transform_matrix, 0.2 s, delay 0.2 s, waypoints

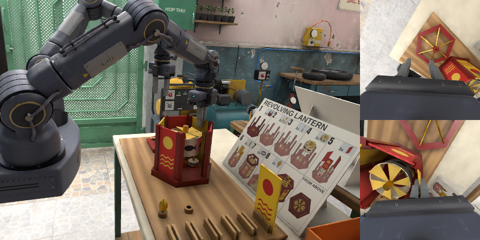R 592 -32 936, 1 -1 -100, 87 50 0, 3. L 510 220 992, 0 0 -100, 54 -84 0, 48. Base. Camera 181 -894 1251, 34 89 -31, 94 -34 7
right matrix: -0.499 0.867 0.007 0.592 0.867 0.499 -0.006 -0.032 -0.009 0.004 -1.000 0.936; gripper: 0.003
left matrix: 0.841 0.541 -0.004 0.510 0.541 -0.841 0.002 0.220 -0.002 -0.004 -1.000 0.992; gripper: 0.048
base: 0.000 0.000 0.000

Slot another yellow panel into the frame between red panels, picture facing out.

right matrix: -0.499 0.867 0.008 0.591 0.866 0.499 -0.010 -0.032 -0.013 0.002 -1.000 0.934; gripper: 0.020
